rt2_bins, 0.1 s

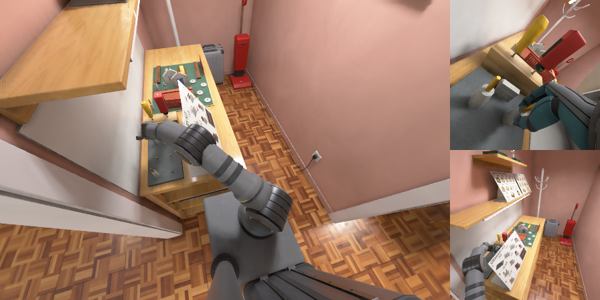R 566 316 66, 4 0 -100, 96 -26 4, 14, tips 12 27 105, 17 55 106, 3 53 105. Base. Head -15 58. Camera 6 142 715, 51 -14 -85, -26 -97 0

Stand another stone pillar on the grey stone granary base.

0 128 128 128 128 128 128 199 128 125 128 128 131 128 128 130 128 128 128 128 128 128
